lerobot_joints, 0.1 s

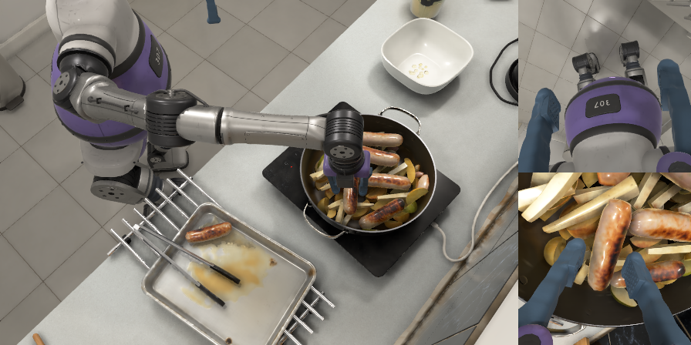R joints -61 146 35 35 -46 82 -89, 644 -517 129, 15 -2 -99, 97 -21 15, 40. L joints 130 1 -90 79 -51 98 -100, 372 -63 253, 0 0 -100, 0 -100 0, 100. Torso joints 156. Camera 489 -937 1030, -4 46 -89, 100 -5 -7
{"right_j1.pos": -60.6, "right_j2.pos": 145.6, "right_j3.pos": 35.2, "right_j4.pos": 34.6, "right_j5.pos": -46.0, "right_j6.pos": 82.3, "right_j7.pos": -89.0, "right_grip.pos": 40, "left_j1.pos": 129.9, "left_j2.pos": 1.0, "left_j3.pos": -90.0, "left_j4.pos": 78.5, "left_j5.pos": -50.8, "left_j6.pos": 98.0, "left_j7.pos": -99.6, "left_grip.pos": 100, "t1.pos": 156.4}

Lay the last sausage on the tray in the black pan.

{"right_j1.pos": -56.8, "right_j2.pos": 145.3, "right_j3.pos": 34.5, "right_j4.pos": 34.6, "right_j5.pos": -45.3, "right_j6.pos": 85.6, "right_j7.pos": -85.5, "right_grip.pos": 40, "left_j1.pos": 129.9, "left_j2.pos": 1.0, "left_j3.pos": -90.0, "left_j4.pos": 78.5, "left_j5.pos": -50.7, "left_j6.pos": 98.0, "left_j7.pos": -99.6, "left_grip.pos": 100, "t1.pos": 156.4}
